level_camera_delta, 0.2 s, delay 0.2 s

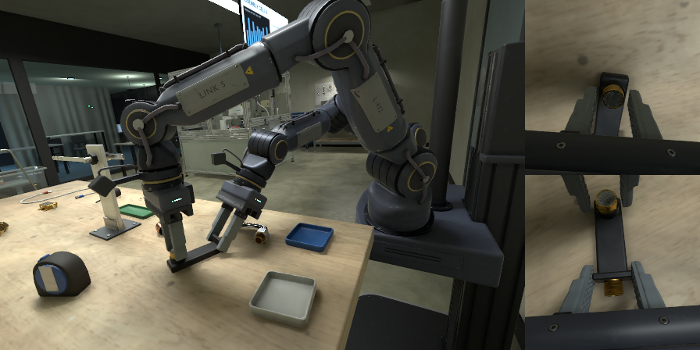R -111 248 444, -52 76 -38, -59 0 81, 40. L -178 228 394, 0 100 0, -63 0 77, 34. Camera 267, -2 26 97, 100 8 0

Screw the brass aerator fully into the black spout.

R500500500500500500485 L500500500500398501500
